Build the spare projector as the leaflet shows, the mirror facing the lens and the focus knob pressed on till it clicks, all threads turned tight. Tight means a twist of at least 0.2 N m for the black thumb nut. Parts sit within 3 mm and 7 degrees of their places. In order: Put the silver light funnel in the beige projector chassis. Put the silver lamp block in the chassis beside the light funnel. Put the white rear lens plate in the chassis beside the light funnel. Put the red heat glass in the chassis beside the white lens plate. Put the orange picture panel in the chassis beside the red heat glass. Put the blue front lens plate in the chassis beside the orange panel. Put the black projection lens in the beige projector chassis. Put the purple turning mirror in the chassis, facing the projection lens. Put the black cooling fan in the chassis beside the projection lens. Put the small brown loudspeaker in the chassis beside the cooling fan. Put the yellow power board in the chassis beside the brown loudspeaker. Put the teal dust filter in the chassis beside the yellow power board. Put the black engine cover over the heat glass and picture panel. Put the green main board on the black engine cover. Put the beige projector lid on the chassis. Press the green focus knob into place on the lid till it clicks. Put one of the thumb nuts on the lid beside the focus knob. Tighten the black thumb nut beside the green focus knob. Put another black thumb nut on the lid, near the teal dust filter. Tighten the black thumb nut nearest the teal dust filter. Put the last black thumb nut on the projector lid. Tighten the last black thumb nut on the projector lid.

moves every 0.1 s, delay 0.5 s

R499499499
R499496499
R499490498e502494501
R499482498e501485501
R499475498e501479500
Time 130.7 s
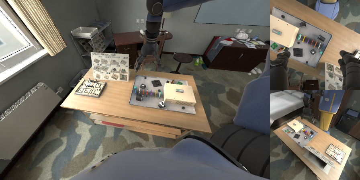C551 R522602391500600500402500481152t500408677i515590678m485590678e619484351 E489550

R499472498e502479499
R499473499e502479500
R499475499e501479501
R499476499e501480501
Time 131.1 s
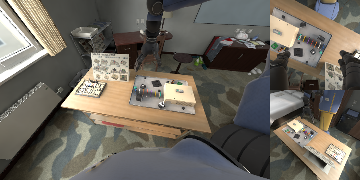C551 R522602391500600499402500481152t500408677i515590678m485590678e619485351 E489550

R499477499e501481501
R499479498e501481501
R499484498e501483503
R499491498
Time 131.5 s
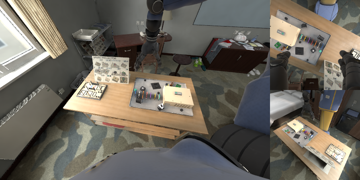C551 R522601391500600500402500481152t500408677i515590678m485590678e619484351 E489550

hold
R499499499
hold
hold
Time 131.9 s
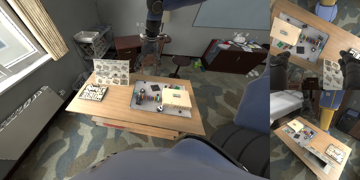C551 R522601391500600500402500481152t500408677i515590678m485590678e619484351 E489550

hold
B502505500
B507516499
B512528497
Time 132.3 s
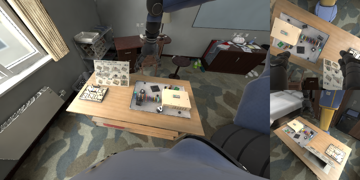C551 R522603391500600499402500481152t500408677i515590678m485590678e619484351 E489550

B517538496
B521548496
B524555495
B526559494
B527561495
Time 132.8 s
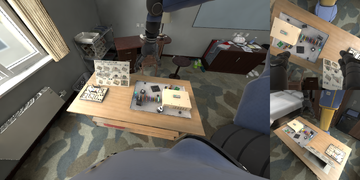C550 R521602391499600500402499481152t500408677i515590678m485590678e616484352 E489550

B527560495
B525556495
B521549496
B517541497
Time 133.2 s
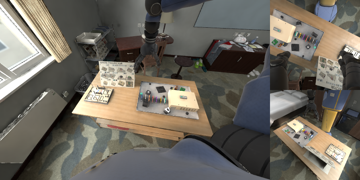C551 R521602391500600499402500481152t500408677i515590678m485590678e615484352 E489550

B513530498
B508517499
hold
hold
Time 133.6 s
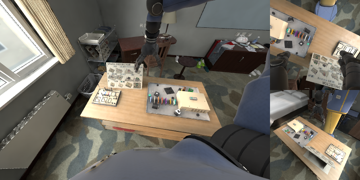C551 R523602391500600499402500481152t500408677i515590678m485590678e618484351 E489550

hold
hold
hold
hold
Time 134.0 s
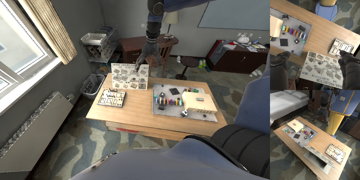C551 R524602391500600499402500481152t500408677i515590678m485590678e622484351 E489550

hold
hold
hold
hold
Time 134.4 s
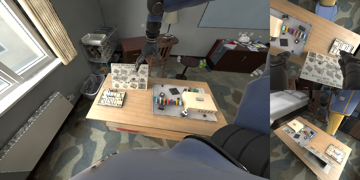C551 R522602391499600500402499481152t500408677i515590678m485590678e618484352 E489550

E499500
E485503
E463507
E443510
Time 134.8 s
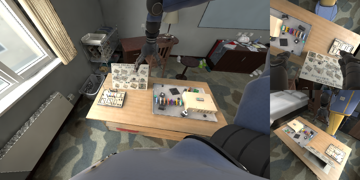C551 R522602391500600499402500481152t500408677i515590678m485590678e619484351 E489550

E442510
hold
hold
hold
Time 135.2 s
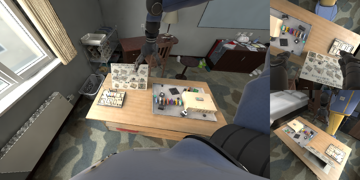C551 R520602391500600499402500480152t500408677i515590678m485590678e617484353 E488550

hold
hold
hold
hold
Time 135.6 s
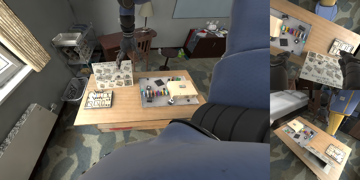C553 R484602393500600499409500459152t500408677i515590678m485590678e587483377 E475553

R505503497500502500500t500506500i500494500m500494500
R512508496500505500500t500512500i500488500m500488500
R525516494500509500500
R536523491500514500500t500510499i500490499m500490499
R545531489500518500500t500507500i500489500m500489500e543525496
R551535488500520500500t500507500i500489500m500489500
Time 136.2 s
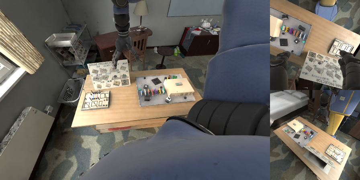C553 R482602393500600499410500457152t500408677i515590678m485590678e585483378 E474553

R553537487500520499500t500506500i500488500m500488500
R553537487500520499500t500506500i500489500m500489500
R552537487500521499500t500507500i500489500m500489500e550536486
R553537488501521500500t500508500i500488500m500488500e553537480
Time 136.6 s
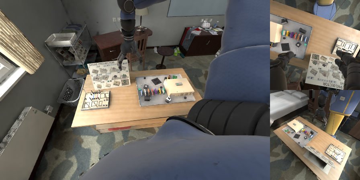C553 R492608391500600499405500469134t500421677i515577678m485577678e595489378 E474553

R553537488501521500500t500509500i500488500m500488500e552539477
R554537487500521499500t500509500i500488500m500488500e552541474
R553537488500521499500t500509500i500488500m500488500e549542471
R553537488500520499500t500509500i500488500m500488500e549544466
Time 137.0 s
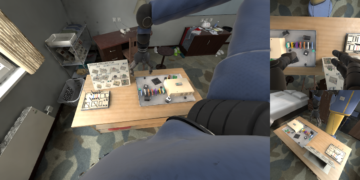C553 R513624386500600499400500498112t500429677i515564678m485564678e614502375 E474553

R553537487501520499500t500509500i500490500m500490500e551546460
R553537487501521499500t500509500i500495500m500495500e548547456
R553536488501521499500t500511500i500497500m500497500e546548451
R552536489500520499500t500512500i500498500m500498500e543548448
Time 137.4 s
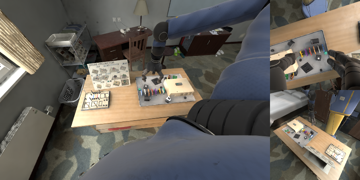C553 R535640382499600500404499528089t500439677i515550678m485550678e635517365 E474553

R547533489500518499500t500502499i500496499m500496499e536544448
R541529490501516499500t500509498i500490498m500490498e529538452
R533522492501513499500t500502500i500499500m500499500e523529460
R526517494501511499500t500511498i500495499m500495499e516519469
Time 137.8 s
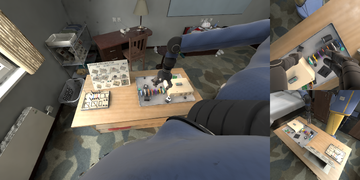C553 R560658376500600500419500559065t500451677i515538678m485538678e660541344 E474553

R517511496500507499500t500501501i500505501m500505501e510510480
R510506497500504499500e506505488
R504501499e503502494
Re502502496
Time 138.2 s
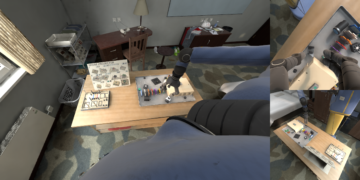C553 R577671373499600499434500575054t500458676i515534678m485534678e670554329 E474553

hold
hold
hold
hold
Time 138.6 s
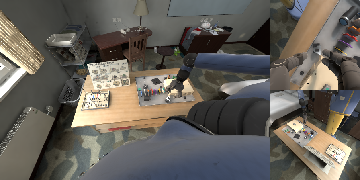C553 R585677371500600499443500582048t500464676i515534678m485534678e674559321 E474553

hold
hold
R498498498
R498497498
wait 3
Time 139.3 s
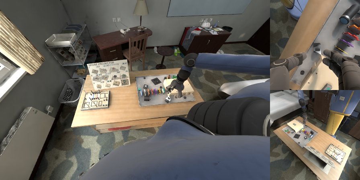C553 R586677371500600500444500583051t500463677i515536678m485536678e674559321 E474553

R500505499t500502500i500499500m500499500
R500512500501499500500t500506498i500496499m500496499
R499520502501497501500t500503500i500498500m500498500
R499527503500496501500t500507498i500494499m500494499
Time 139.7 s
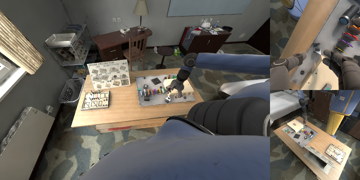C553 R586676371500600500444500583051t500463677i515536678m485536678e674559321 E474553

R499531504500496500500t500498501i500500501m500500501
R499533505501496500500
R499530503501497501500
R500525500501498501500i500501500m500501500
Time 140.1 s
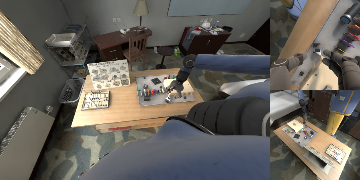C553 R586680372500600500443500582046t500466676i515534678m485534678e673558322 E474553

R500517498
R500511499
R499505499e500503499
Re501503497
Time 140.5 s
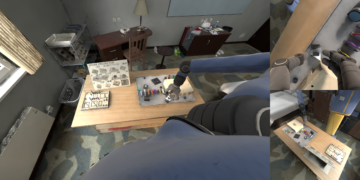C553 R586695374500600500438500578046t500465677i515533678m485533678e669555331 E474553

hold
hold
hold
Rt500501500i500499500m500499500
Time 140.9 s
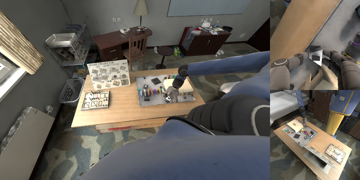C553 R586701374500600500437500578046t500465677i515534678m485534678e667554334 E474553

Rt500505500i500495500m500495500
hold
Rt500505500i500495500m500495500
Rt500505500i500495500m500495500
Rt500501500i500499500m500499500
Rt500506499i500496499m500496499
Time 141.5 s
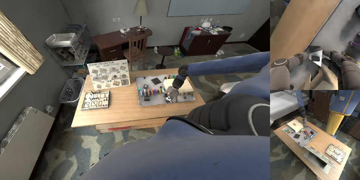C553 R586701374499600500437499578046t500465677i515534678m485534678e667555334 E474553

Rt500511496i500492497m500492497
Rt500516494i500488496m500488496
R499495499t500515495
R499488499i500488497m500488497
R500475498
R500461498
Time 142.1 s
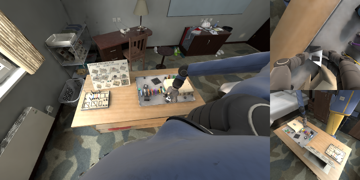C553 R586701374499600500437499578036t500470677i515528678m485529678e667555334 E474553

R495448499500499500500
R487441500500498499500
R470449502500496499500
R451466504499493499500
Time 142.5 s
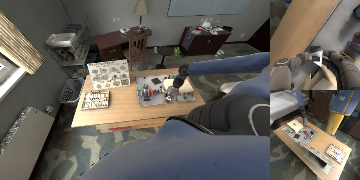C553 R586696374499600500437499578034t500471676i515528678m485528678e669555330 E474553

R438482506499490499500
R434491506499489499500
R436494505500490500500
R437494503500490500500
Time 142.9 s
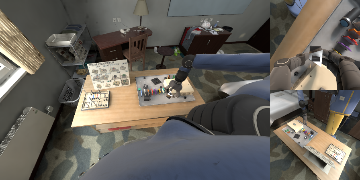C553 R580675375499600501435498576034t500471676i515528678m485528678e671555327 E474553

R437494503500490501500
R435494504500490501500
R434495504500490501500
R433495505500490500500
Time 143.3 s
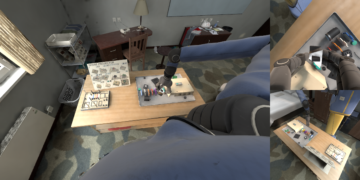C553 R558671376500600500426500567034t500471676i515528678m485528678e657548348 E474553

R433495505500489500500e437493537
R433494504500489501500e435491532
R434494504500490501500e437492527
R434494504500490501500
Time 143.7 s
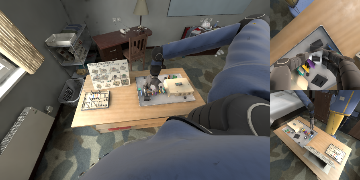C553 R528669379500600500416500554034t500471676i515528678m485528678e627542377 E474553

R434495504501489501500
R434494505501489501500e437497515
R434495504500490500500e438497513
R434495504500490500500e439498510
